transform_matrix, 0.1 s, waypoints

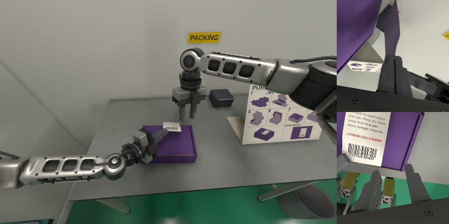R 444 -72 213, -21 0 -98, 42 -90 -9, 36. L 411 18 158, 72 -67 -18, 37 16 92, 0. Base. Head 0 45. Camera 122 0 562, 71 0 -71, 0 -100 0
right matrix: 0.881 0.425 -0.208 0.444 0.434 -0.901 -0.002 -0.072 -0.189 -0.088 -0.978 0.213; gripper: 0.036
left matrix: 0.585 0.367 0.723 0.411 0.728 0.156 -0.668 0.018 -0.358 0.917 -0.175 0.158; gripper: 0.000
base: 0.000 0.000 0.000
head: 0.001 0.784

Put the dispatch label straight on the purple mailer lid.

right matrix: 0.882 0.422 -0.210 0.454 0.431 -0.902 -0.001 -0.042 -0.190 -0.090 -0.978 0.183
left matrix: 0.581 0.365 0.727 0.389 0.726 0.171 -0.666 0.017 -0.367 0.915 -0.166 0.139
head: -0.004 0.774
